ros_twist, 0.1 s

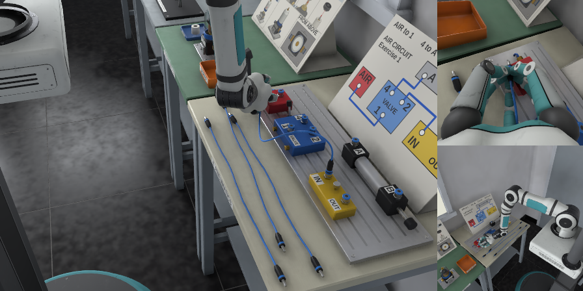R 634 241 55, 54 66 -53, 40 -75 -52, 7, tips 0 -11 143, 10 -3 143, 7 8 143, -9 8 144, -10 -4 143. Base. Camera 206 -770 771, 22 74 -64, 96 -29 0

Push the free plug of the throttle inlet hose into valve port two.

twist: {linear: {x: -0.024, y: 0.000, z: 0.109}, angular: {x: 0.03, y: 0.21, z: 0.40}}
gripper: {position: 0.028}
thumb: {thumb_x: 0.000, thumb_y: 0.000, thumb_z: 0.000}
index: {index_x: 0.000, index_y: 0.000, index_z: 0.000}
middle: {middle_x: 0.000, middle_y: 0.000, middle_z: 0.000}
ring: {ring_x: 0.000, ring_y: 0.000, ring_z: 0.000}
little: {little_x: 0.000, little_y: 0.000, little_z: 0.000}
cmd_vel: {linear: {x: 0.000, y: 0.000}, angular: {z: 0.00}}
